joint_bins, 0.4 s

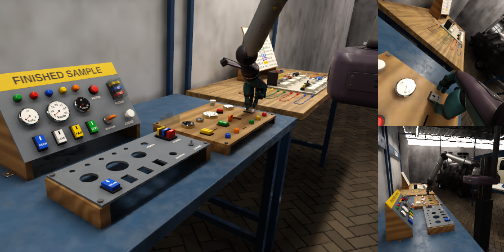R joints 35 69 2 77 106 -33 -61, 509 -406 30, 0 0 -100, 0 -100 0, 29, tips 15 25 124, 24 69 125, 6 69 125, -10 40 66, -22 39 60. Torso joints 866. Base. Camera 58 682 335, 53 -78 -33, -82 -57 4

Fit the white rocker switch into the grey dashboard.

128 130 127 127 127 129 129 79 128 128 128 128 128 128 128 128 128 128 128 128 128 128 128 128 128 128 128
